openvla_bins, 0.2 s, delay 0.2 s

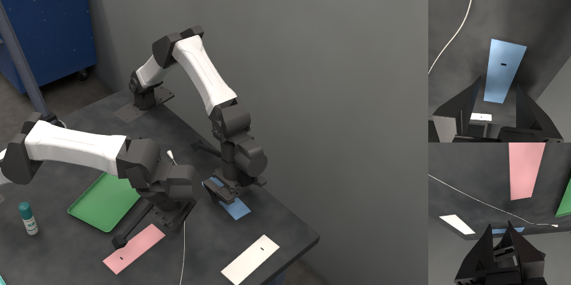R -96 190 1122, 30 40 87, -75 -47 47, 34. L 30 130 1281, 7 82 57, 80 -39 45, 72. Camera 997, 4 -72 -69

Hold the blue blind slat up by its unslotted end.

128 128 128 128 128 128 116 128 128 128 128 129 127 134
